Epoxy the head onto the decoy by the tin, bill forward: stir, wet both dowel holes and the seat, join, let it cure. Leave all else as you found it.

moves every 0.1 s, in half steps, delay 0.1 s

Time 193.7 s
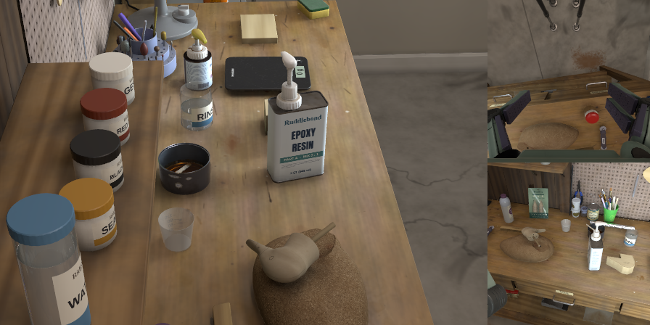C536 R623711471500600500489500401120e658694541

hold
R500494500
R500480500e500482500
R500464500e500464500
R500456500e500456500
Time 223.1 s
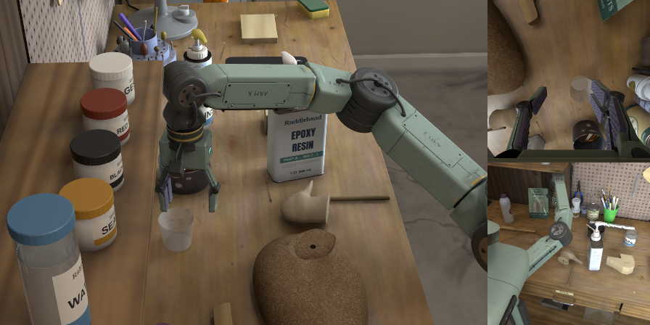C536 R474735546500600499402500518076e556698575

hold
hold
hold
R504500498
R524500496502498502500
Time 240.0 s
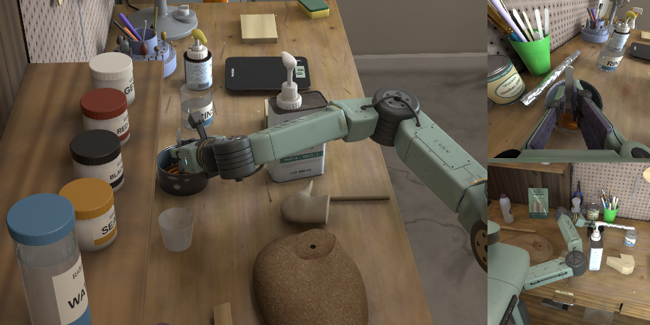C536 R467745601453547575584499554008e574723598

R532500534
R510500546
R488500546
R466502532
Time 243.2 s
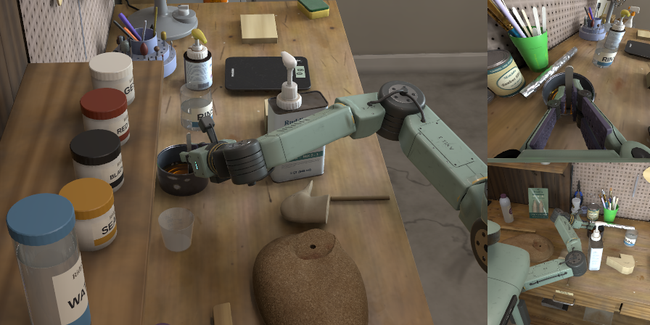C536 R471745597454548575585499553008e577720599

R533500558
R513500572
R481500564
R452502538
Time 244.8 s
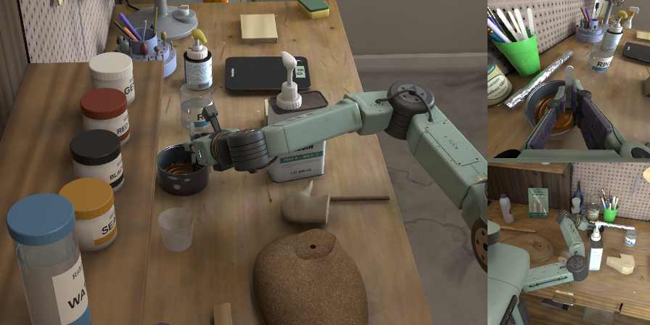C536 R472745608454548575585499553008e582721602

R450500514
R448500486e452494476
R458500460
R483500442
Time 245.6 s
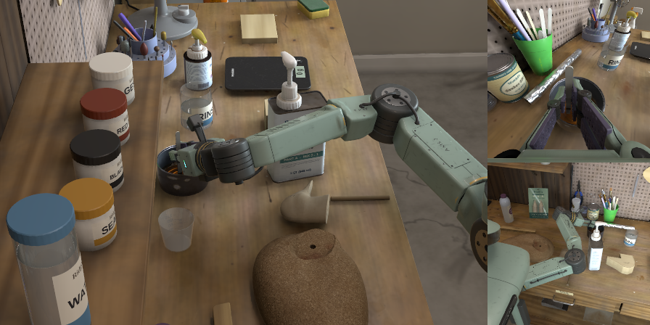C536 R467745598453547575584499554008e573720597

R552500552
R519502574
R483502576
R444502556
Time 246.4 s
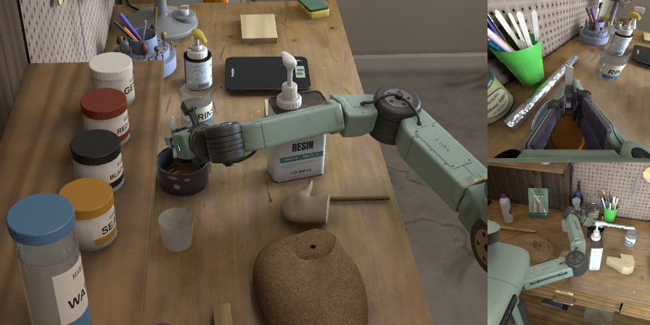C536 R461746611454548575585499553008e575722599

R521498424
R556500450
R574502485e550490526
R566500525
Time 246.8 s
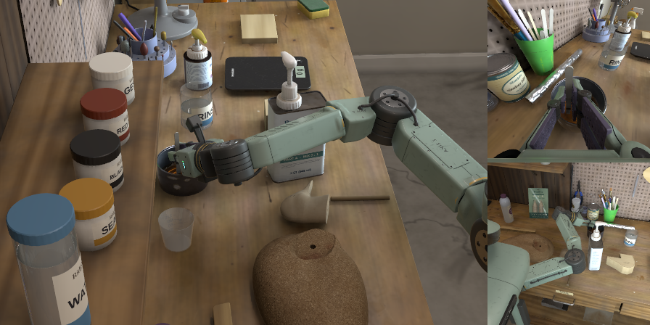C536 R467745598453547575584499554008e572721597

R546500552
R511500564
R481500562
R456500540
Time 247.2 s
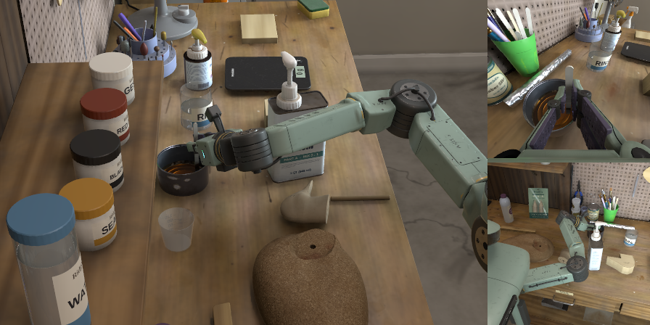C536 R474745608454548575585499553008e583721602

R444500510
R450500478
R466500460
R492500450
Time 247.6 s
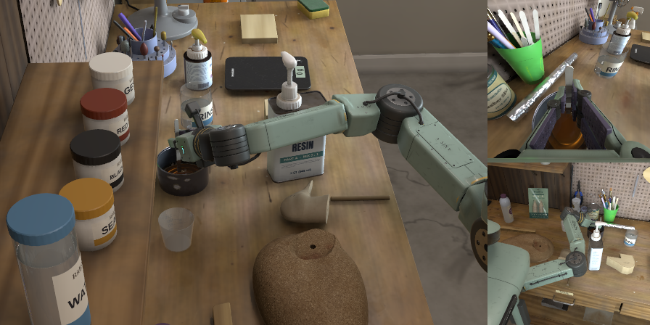C536 R463745609454548575585499553008e576721599

R516500454
R534500470
R544500490
R542500514
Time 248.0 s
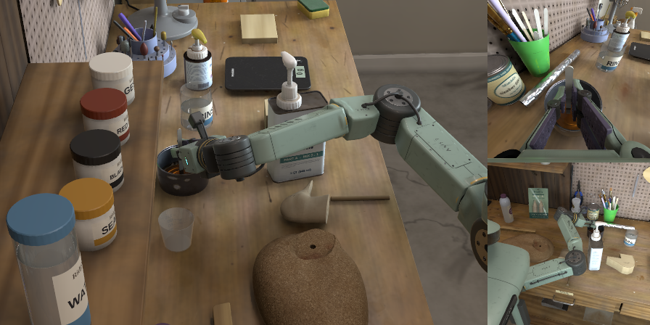C536 R467745601453547575584499554008e574721598

R532500534
R512500548
R490500548
R466500534
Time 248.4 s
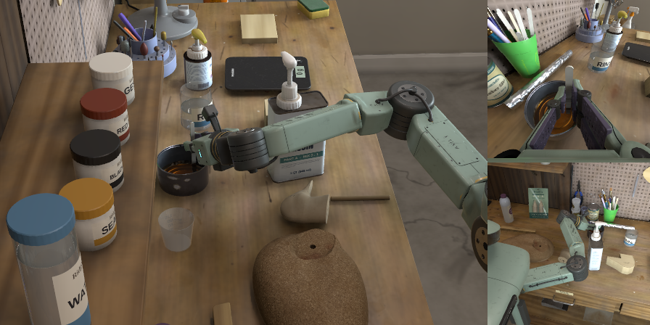C536 R472745608454548575585499553008e582721602

R448502516
R446500484
R456500458
R483498440
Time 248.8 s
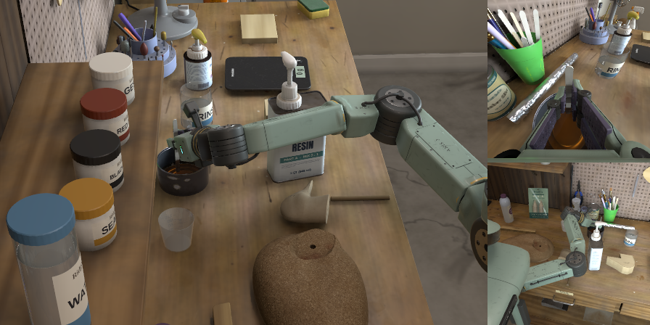C536 R462746609454548575585499553008e575722599

R513500438e488486490
R542500464e518488508
R556500500
R542500528
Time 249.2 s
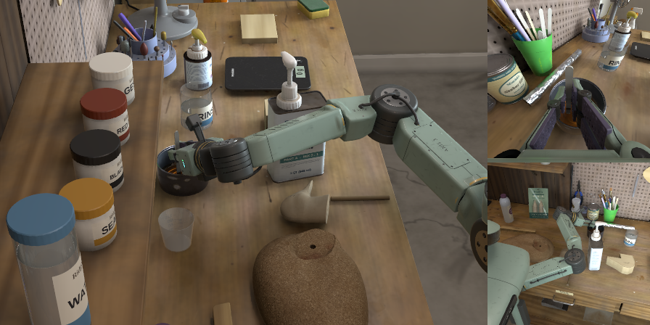C536 R467745599453547575584499554008e573720597

R516500540
R492502530
R482504512
R486504502
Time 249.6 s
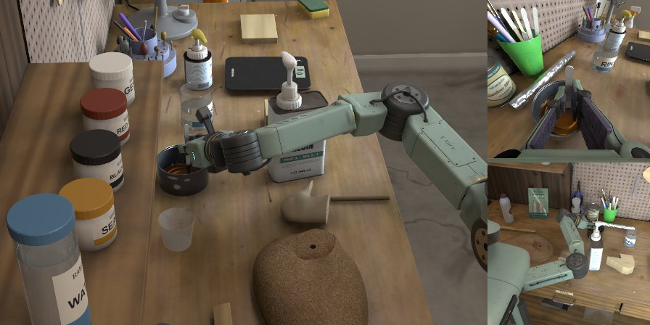C536 R469746606454548575585499553008e579721600

R494502500
hold
hold
hold
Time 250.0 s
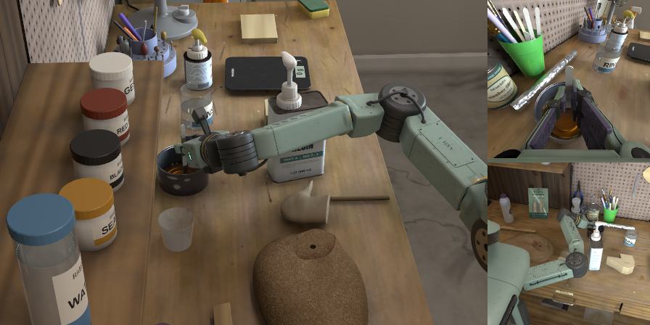C536 R468746606454548575585499553008e577721600

R500466500
R500430500
R502412498
R504418490
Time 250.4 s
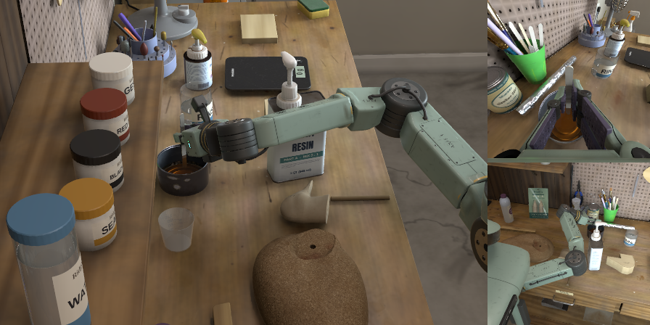C536 R468737606453548575585499553008e577718599

R508436466500494500500
R513450436500488498500
R521468408498484498500
R523482388498482498500
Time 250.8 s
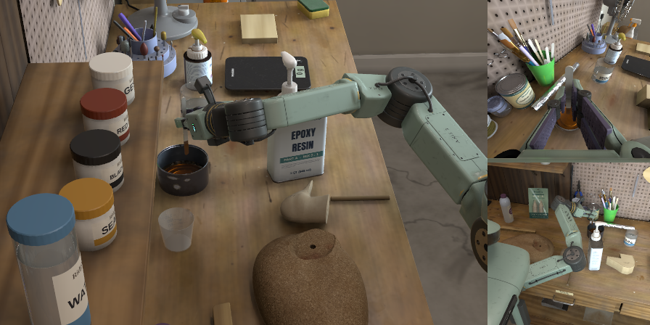C536 R470724596449548572581499558008e578711597

R527492380498480498500
R527494376498480498500
R527498380498480500500
R529502378500480500500
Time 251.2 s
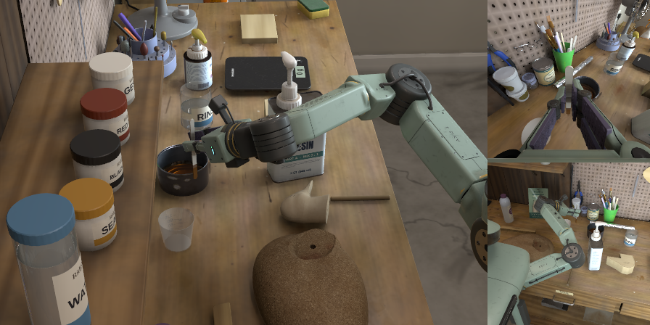C536 R476721570440549563572499570008e576708595

R529508380500480500500
R527510380500480500500
R527512384500480502500
R527512388502480502500
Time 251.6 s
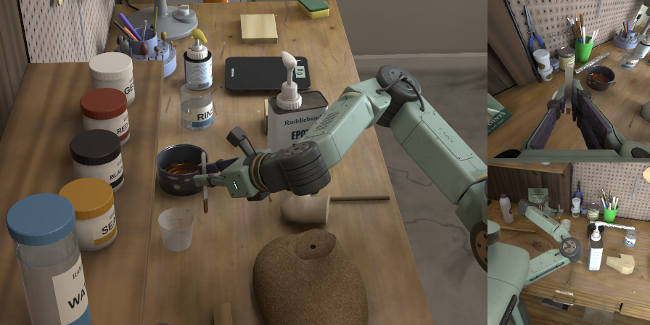C536 R482723545431548553560499580008e570706591

R517508432
R506504476500496500500
hold
R498500502
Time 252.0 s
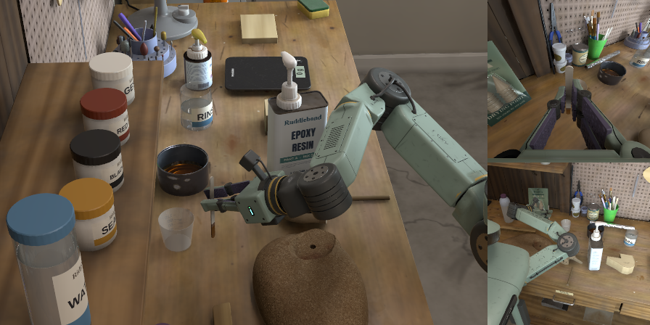C536 R486724533426547548554499584008e564705586

hold
hold
B496500500
B486500500
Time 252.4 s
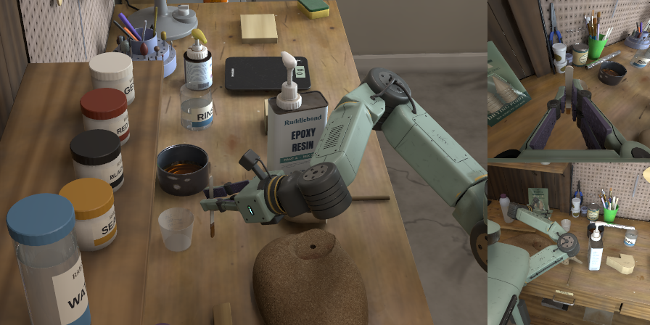C536 R485724533426547548554499584008e564705586

B472500500
B458500501
B447500501
B441501501
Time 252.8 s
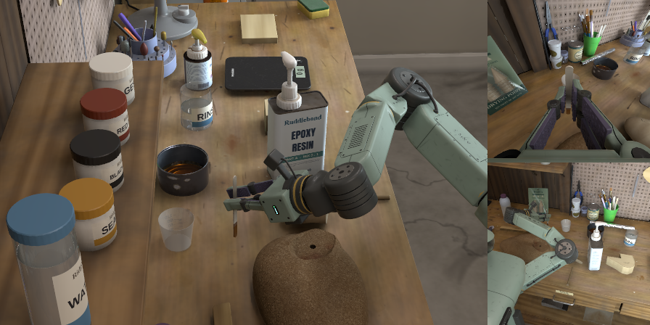C536 R499724533426547548554499584008e575705587

B440501501
B444500501
B451500500
B462500500
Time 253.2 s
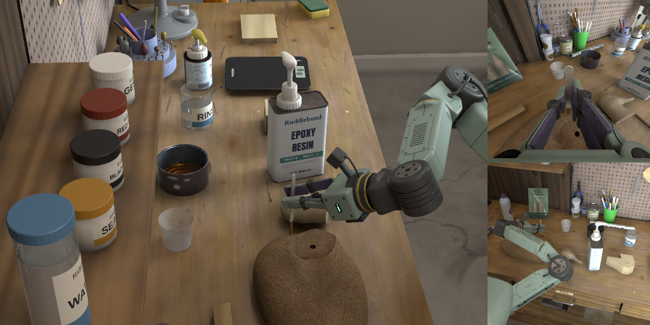C536 R524724534426547548554499584008e600705588

B477500500
hold
hold
hold
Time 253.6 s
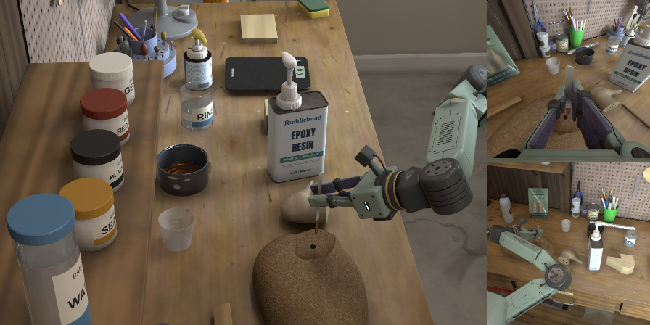C536 R533724535426547548554499584008e611705589

hold
hold
hold
R500502500
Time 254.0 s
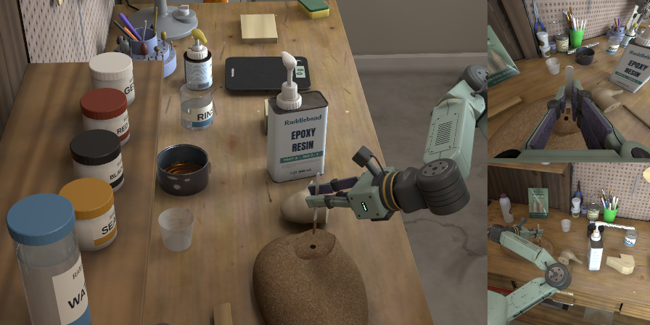C536 R532724535426547548554499584008e611705589

R498512494
R498524490
R498528492
R500522498
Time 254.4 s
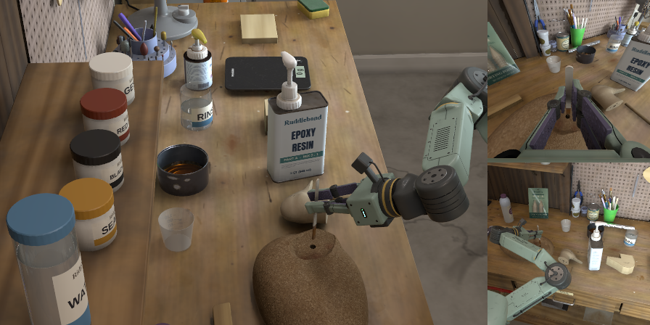C536 R532728533426547548554499584008e610706588

R500518500
R500516500
R500510502
R502504502
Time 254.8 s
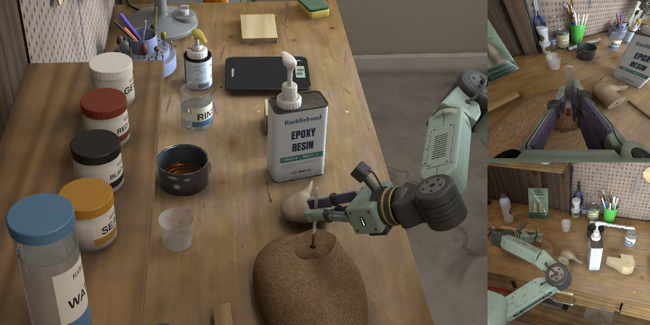C536 R532731533426547548554499584008e609707588

R504502500
R504500496
R502500496
R500500496
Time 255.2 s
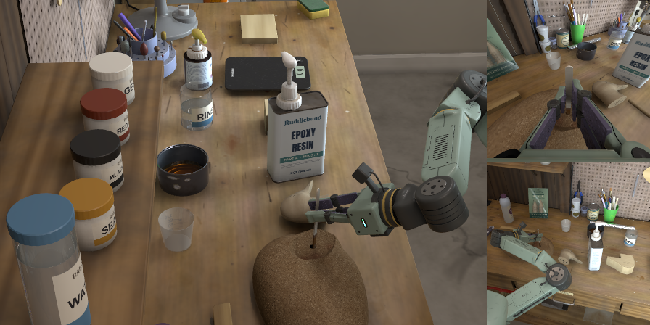C536 R532732533426547548554499584008e609708588

R496500498
R494500500
R494500504
R496500504
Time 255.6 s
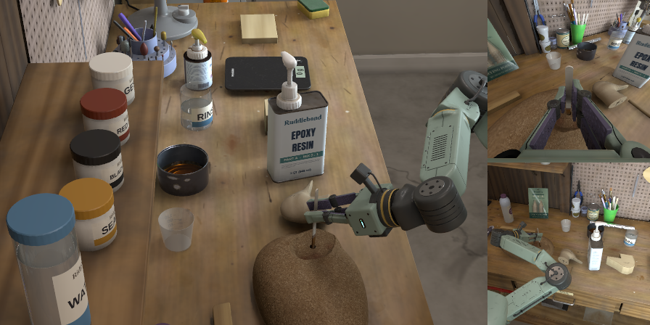C536 R531732533426547548554499584008e609708588

R498500504
R500500504
R504500502
R506500500
